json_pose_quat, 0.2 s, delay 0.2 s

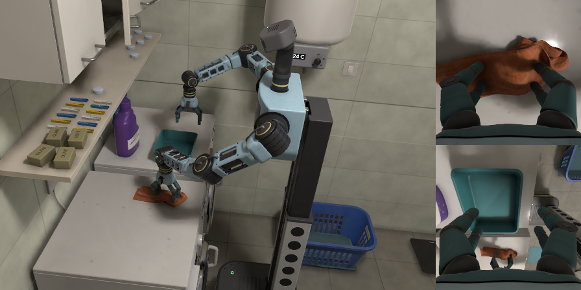R 437 -376 1052, 1 0 -100, -100 0 -1, 94, tips 19 -55 131, 19 55 131, -19 55 131, -19 -55 131. L 479 -4 873, -1 0 -100, -93 36 1, 80, tips 19 48 131, 19 -48 131, -19 -48 131, -19 48 131. Base. Camera 187 1386 2106, 5 -83 -56, -99 -9 6
{"right": {"position": [0.437, -0.376, 1.052], "rotation": [0.002, -0.708, 0.706, -0.002], "gripper": 0.094, "thumb": [0.019, -0.055, 0.131], "index": [0.019, 0.055, 0.131], "middle": [-0.019, 0.055, 0.131], "ring": [-0.019, -0.055, 0.131]}, "left": {"position": [0.479, -0.004, 0.873], "rotation": [0.001, 0.564, -0.826, -0.003], "gripper": 0.080, "thumb": [0.019, 0.048, 0.131], "index": [0.019, -0.048, 0.131], "middle": [-0.019, -0.048, 0.131], "ring": [-0.019, 0.048, 0.131]}, "base": [0.000, 0.000, 0.000]}

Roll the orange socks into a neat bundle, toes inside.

{"right": {"position": [0.438, -0.376, 1.051], "gripper": 0.095, "index": [0.019, 0.056, 0.131], "middle": [-0.019, 0.056, 0.131]}, "left": {"position": [0.479, -0.004, 0.870], "rotation": [-0.002, 0.565, -0.825, 0.000], "gripper": 0.074, "thumb": [0.019, 0.043, 0.131], "index": [0.019, -0.043, 0.131], "middle": [-0.019, -0.043, 0.131], "ring": [-0.019, 0.042, 0.131]}}
